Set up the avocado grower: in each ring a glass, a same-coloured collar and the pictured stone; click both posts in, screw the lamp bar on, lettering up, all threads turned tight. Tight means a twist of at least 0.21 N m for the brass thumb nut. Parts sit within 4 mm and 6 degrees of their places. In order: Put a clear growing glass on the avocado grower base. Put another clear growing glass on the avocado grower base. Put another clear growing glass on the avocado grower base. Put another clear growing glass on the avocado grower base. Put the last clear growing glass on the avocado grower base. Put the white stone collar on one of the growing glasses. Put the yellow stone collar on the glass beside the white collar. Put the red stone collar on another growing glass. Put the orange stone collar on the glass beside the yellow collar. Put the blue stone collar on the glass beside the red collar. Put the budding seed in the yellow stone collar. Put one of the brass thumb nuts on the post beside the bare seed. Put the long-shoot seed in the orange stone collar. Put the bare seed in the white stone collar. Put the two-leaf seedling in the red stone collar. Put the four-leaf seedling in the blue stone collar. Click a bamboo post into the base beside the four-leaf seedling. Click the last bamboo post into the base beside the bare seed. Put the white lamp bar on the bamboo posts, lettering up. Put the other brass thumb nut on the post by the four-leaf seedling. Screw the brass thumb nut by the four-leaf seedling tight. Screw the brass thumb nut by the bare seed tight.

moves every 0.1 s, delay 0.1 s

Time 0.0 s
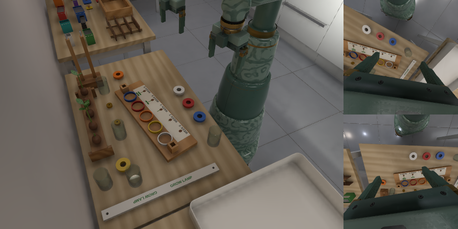C549 R500628485499600500563501422110e550564538 L545624413500600499563499423110e611560441

hold
R499498498
R495492490498500501500e494499498
R488481477494499503500e486498497
R482469462491498505500e478495495
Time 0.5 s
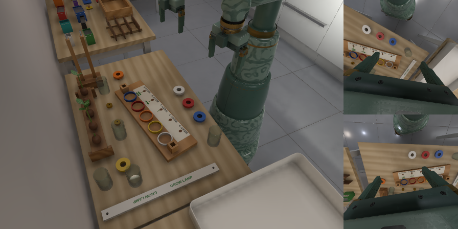C549 R496623479496600495563498423110e547563537 L545624413500600499563499423110e611560441

R479456450488497507500e469492491
R479443441486496507500e461487489
R484433437485495507500e454483488
R491426438485494506500e449477488
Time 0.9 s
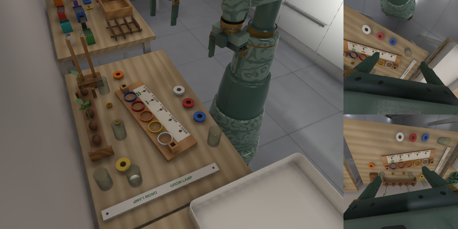C549 R489602457488597478568492427110e532558532 L545624413500600499563499423110e611560441

R501424445486492505500e447470489
R510427456489491503500e446463491
R517435470493491502500e447458493
R521445484497492500500e449453496
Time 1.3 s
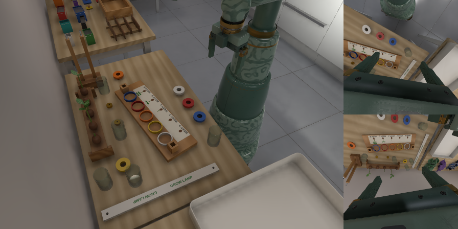C549 R492573438485591462576486437110e510544528 L545624413500600499563499423110e611560441

R522456499502494499500e454449500
R519467513506497498500e460447504
R514477524509500498500e466448508
R509485532511503498500e471450511
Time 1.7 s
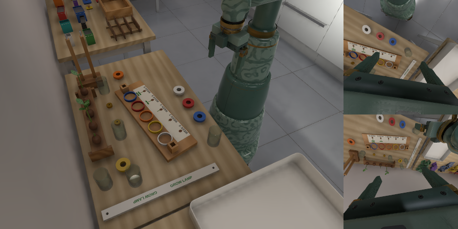C549 R499558442488593467579489440110e493523529 L545624413500600500563499423110e611560441

R505489536512505497500e477453512
R503492537511507497500e483459513
R501494534510507498500e488465513
R500496530509507498500e492472510
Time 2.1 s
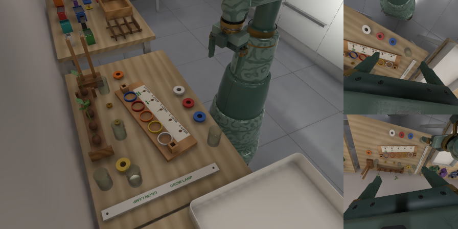C549 R501555456488598482573496432110e485506535 L545624413500600500563499423110e611560441

R500497522507506498500e495480507
R500498514505504499500
hold
R500499502
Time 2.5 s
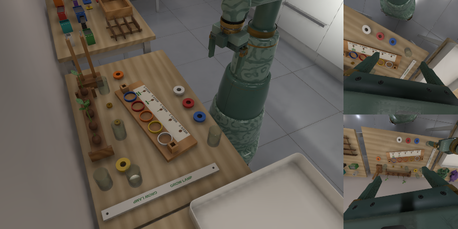C549 R501554463489599489569500427110e484500537 L545624413500600499563499423110e611560441

hold
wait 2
L498496498499500501500
L489487490497500504500e499498491
L476473479494500508500e497496478
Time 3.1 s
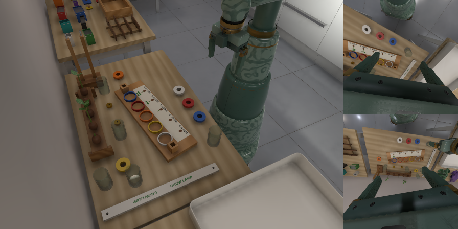C549 R501554463489599489569500427110e484500537 L543622411498600498563499423110e611560440

L463457470491500512500e495492465
L456442466489501516500e495487455
L454431468489503518500e496481446
L459426475489505518500e498474439
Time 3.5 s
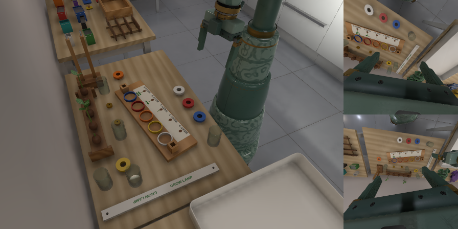C549 R501554463489599489569500427110e484500537 L525599398477596483562501422110e609555422

L471428484491506515500e501466436
L485435492493506512500e505458436
L502449497496505507500e511452439
R501500500 L518464498499504502500e516449444
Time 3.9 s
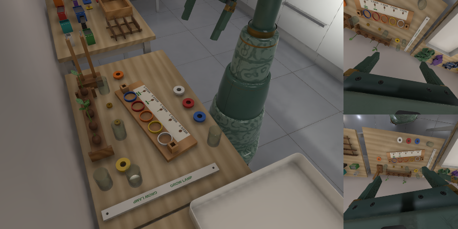C549 R501554463489599489569500427110e484500537 L517575394460588475556502417110e610538396

L532477497501501497500e521448451
L541488495503498494500e523451461
L545495493504495492500e525455469
L544499494505494492500e522463478
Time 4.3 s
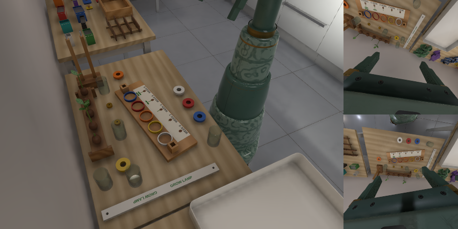C549 R501554462489599489569500427110e484500537 L530566393463590476556501417110e619518379

L538500495504494493500e520472485
L528500497503495495500e514481491
L515501499502497497500e507489495
L505501500e501497499
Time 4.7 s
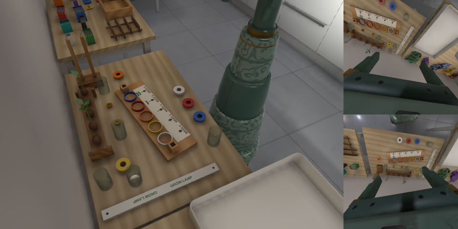C549 R501554463489599489569500427110e484500537 L545566391472594478562500422110e626510374

hold
hold
hold
hold
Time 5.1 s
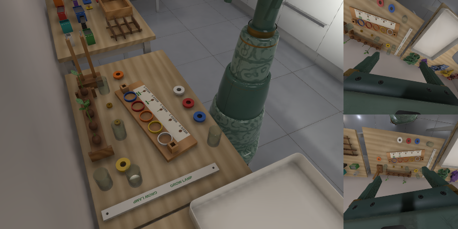C549 R501554463489599489569500427110e484500537 L545566391473594479562500422110e626510374

R501502500 L501502500
R500505500e499501500 L500505500e500507500
R500509501e499504500 L500509500e499512500
R500512501e499508500 L500512501e499515500
R500515500e499511500 L500514500e500516500
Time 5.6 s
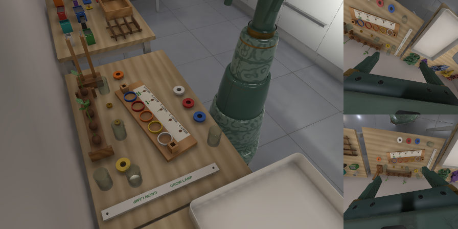C549 R501557463489599489569500427110e483502537 L545570391473594479562500422110e626514374

R500518500e499515500 L501518500e500520500
R501521500e499518500 L501521500e500523500
R501524500e499521500 L500524501e500526501
R500527500e500522500 L500527501e500527502
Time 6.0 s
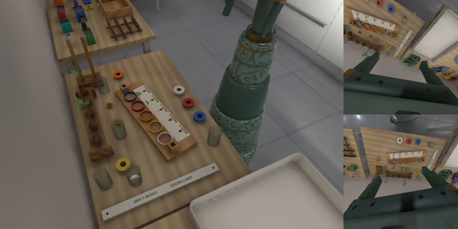C549 R501565463489599489569500427110e483510537 L545578391473594479562500422110e626523375

R500525501e500520500 L500526500e500524501
R500523501e500520500 L501523500e500523500
R501523500e499521500 L501523500e500524500
R501524500e500522500 L501524501e499525500
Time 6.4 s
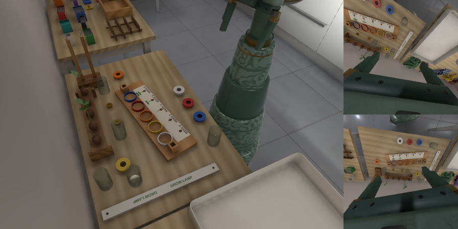C549 R501576463489599489569500427110e483519537 L545588391473594479562500422110e626533375

R500523500e499521500 L500523500e499524500
R500522500e499521500 L500522500e499524500
R500523501e499522500 L500523500e499524500
R501524501e499523500 L501524501e499525500
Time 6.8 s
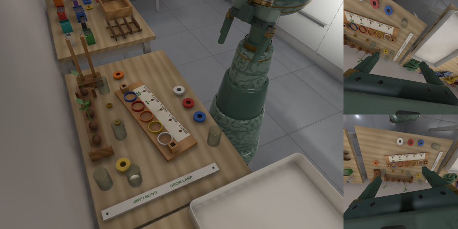C549 R501587463489599489569500427110e483528536 L545600391473594479562500422110e626544375

R500524500e499522500 L500524501e499525500
R500522500e499521499 L500522500e499524500
R500522500e499521499 L500522500e499524500
R501522500e499521500 L501521500e500523500
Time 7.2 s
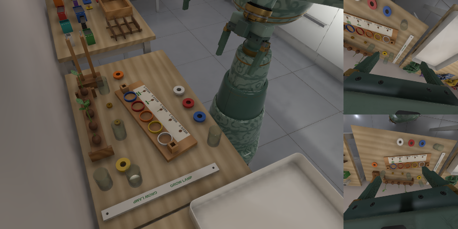C549 R501596463489599489569500427110e482537536 L545608391473594478562500422110e626554375

R501521501e499520500 L501521500e499522500
R500520501e499519500 L500521500e499521499
R500522500e499521499 L500523500e499523499
R500522500e499521499 L500522500e499523499
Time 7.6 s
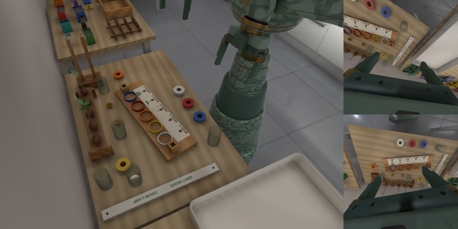C549 R501605463489599489569500427110e482546536 L545618391473594479562500422110e626563374

R500521500e498520499 L501520500e499522499
R500521500e498521499 L501521500e499523499
R501523501500500499500e498522499 L500523501e499525499
R501524501e498523499 L500524501500500499500e498525499
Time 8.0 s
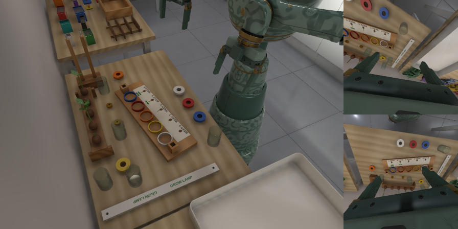C549 R501614462489599489569500427110e481554536 L545627390473594479562500422110e626573374

R500522500e498522499 L500522501e498523499
R500519500e498519498 L500519500e499521498
R500521500e498520498 L501522500e500523498
R500523501e497522498 L501523500e500524498
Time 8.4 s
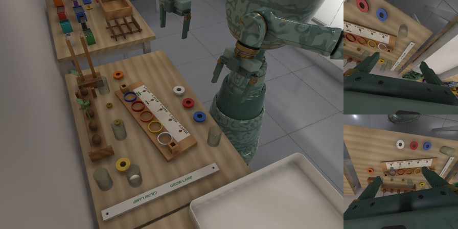C549 R501625462489599489569500427110e480563535 L545637391474594479562500422110e625583373

R500524500e497523498 L500524500e500525498
R500522500e497522498 L500522500e499524498
R500522500e497521498 L500522500e499524498
R500521501e497521498 L500521500e499523498
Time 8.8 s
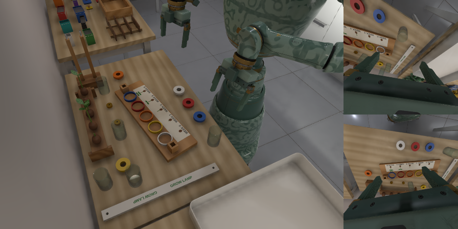C549 R501635462490599489569500427110e479572535 L545647390474594479562500422110e625593372

R501521501e497520498 L500521501e499522498
R501520501e497519498 L500520501e499521497
R500520500e496519497 L500520500e499522497
R500521500e496521497 L500521500e499523497
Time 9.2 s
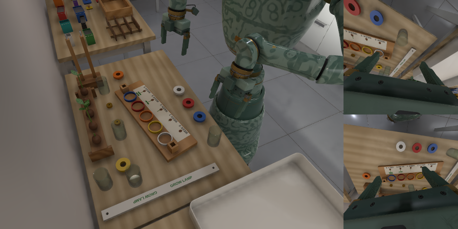C549 R501642463489599489569500427110e477581534 L545655391474594479562500422110e624602371

R500521500e496520497 L500520500e499523497
R500518500e496518497 L501518500e499522497
R501515501e496516497 L501516500e499520496
R501511501e496512498 L500512501e499516496
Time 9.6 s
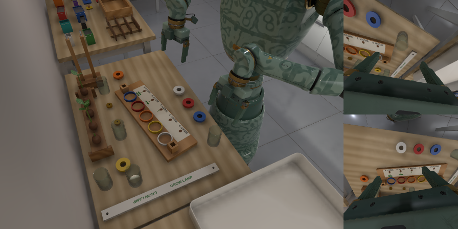C549 R500650462489599489569500427110e476588533 L545663390474594478562500422110e624611370

R501509501e497508498 L500508501e499511498
R500505500 L500504500e500506499
L501502500
hold
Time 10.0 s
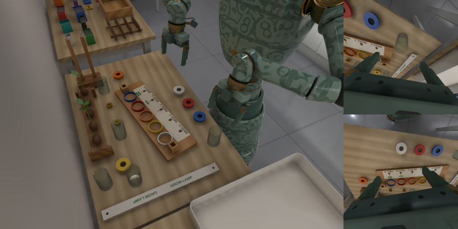C549 R501653463489599489569500427110e475590533 L545666391474594479562500422110e623614369

hold
L500501501
L501506501500500501500
L502513501500500501468
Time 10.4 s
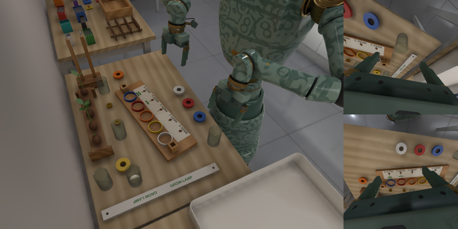C549 R501654463490599489569499427110e475590533 L545667391473594478562500422110e624615369

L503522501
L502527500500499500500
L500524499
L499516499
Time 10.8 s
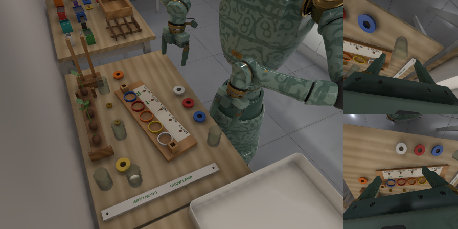C549 R501654463490599489569499427110e475590533 L545677390473594478563500423078e625620371

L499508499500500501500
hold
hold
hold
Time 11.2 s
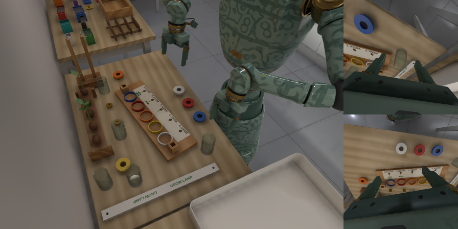C549 R501654463490599489569499427110e475590533 L545679390473594478563501423078e625621372

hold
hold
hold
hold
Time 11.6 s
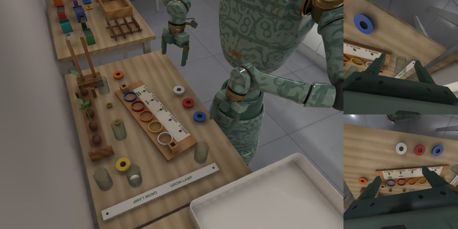C549 R501654463490599489569499427110e475590533 L545679390473594478563501423078e625621372

L495498494
L488495486
L480492476
L476493471
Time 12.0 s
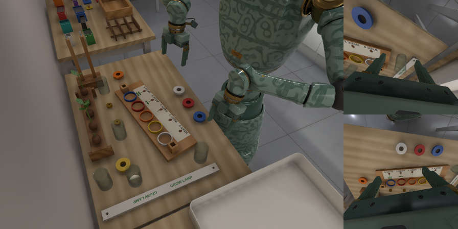C549 R501654463489599489569499427110e475590533 L541677385473594478563500423078e623620371

L480499475
L487506485
L495506494
hold
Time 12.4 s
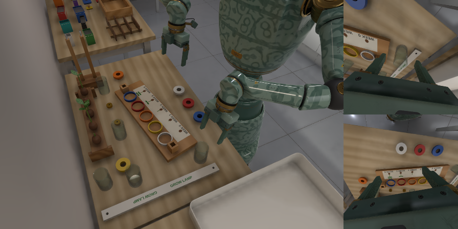C549 R501654463490599489569500427110e475590533 L534678377473594479563500423078e619620372

L500500500
hold
L500499499
L496496494
L491493488
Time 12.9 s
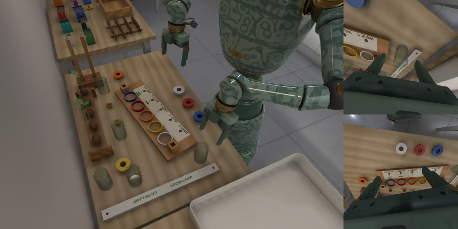C549 R501654463490599489569499427110e475591533 L534678377473594478563500423078e619619372

L489498487
L491504488
L495505493
hold
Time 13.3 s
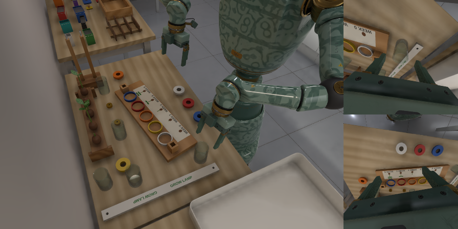C549 R501654463490599489569499427110e475591533 L530678371473594478563500423078e616619372

hold
hold
hold
L499507499
L496514497
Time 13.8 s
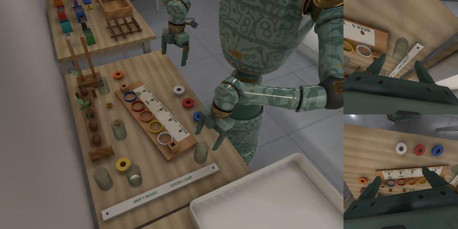C549 R501654463490599489569499427110e475590533 L530679371473594478563500423078e616620373

L494522496
L493526494
L493526494
L494521495
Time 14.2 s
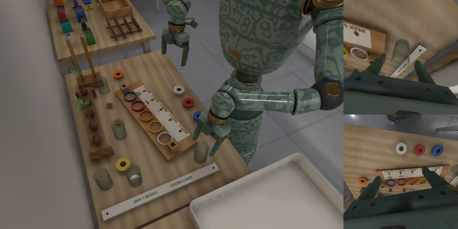C549 R501654463490599489569499427110e475591533 L527688369473594479563500423078e612624376

L496514497
L498508499
L499503499
hold
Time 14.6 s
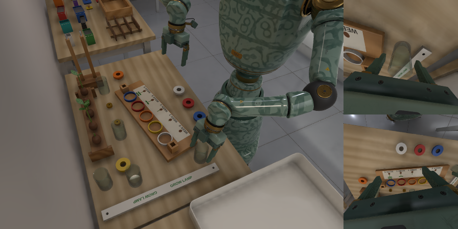C549 R501654463490599489569499427110e475590533 L525694368473594479563501423078e611626377

hold
L501499500499500500460
L501499500500500500460
L501500501500500500460
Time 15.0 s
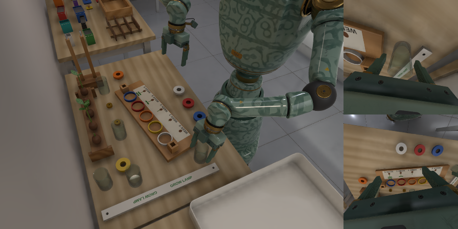C549 R501654463490599489569499427110e475591533 L525694368473594478563500422051e611626377

L500500500500500500490
L500498500500500500490
L500491500500500500490
L498482501500501500500
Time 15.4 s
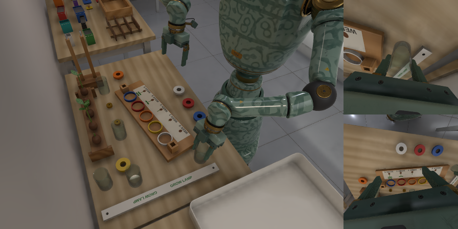C549 R501654463490599489569499427110e475591533 L526694368473594478563500423051e611626377

L493470505500503500500
L486460509500504500500e489482493
L478456513500506500500
L471459516500508499500
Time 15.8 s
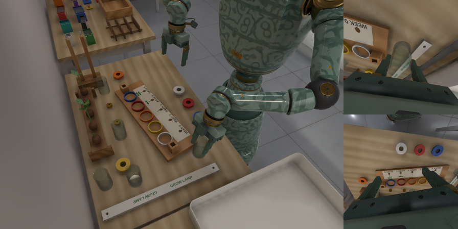C549 R501654463490599489569500427110e475591533 L520678371472594480559500419051e607620375

L464469520500508500500
L460481523500508500500
L458498525500508500500
L458511524500508500500
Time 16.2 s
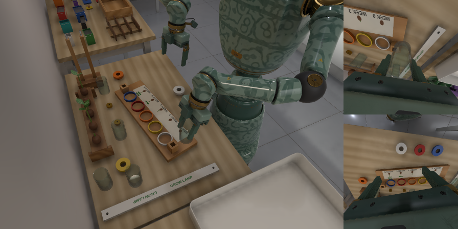C549 R501654463489599489569500427110e475591533 L506670379470594483550500413051e592616380

L462523522500507501500
L469528518500506501500
L481527511
L493520504
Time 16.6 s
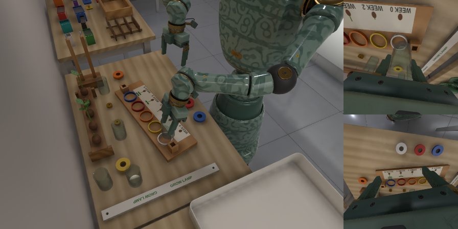C549 R501654463490599489569500427110e475591533 L491679387469594486541500409051e579620392

L499511501499501501500
L501504500
L501500500500500500500
hold
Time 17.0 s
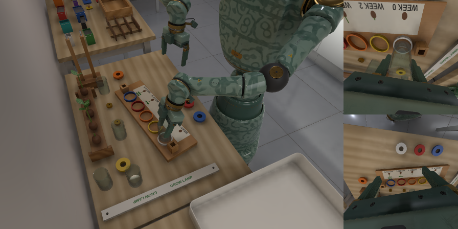C549 R501654463490599489569499427110e475591533 L490684387469594486540500409051e579621393

L501500500
L501502500
L500504500
L500505500
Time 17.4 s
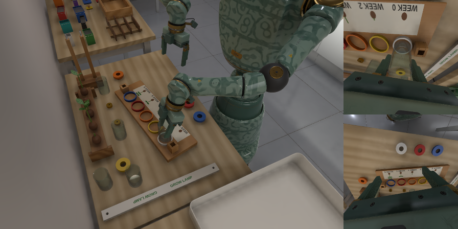C549 R501654463490599489569499427110e475591533 L490685387469594486541500409051e579622393

L500505500
L501504500
L501504500
L500504500
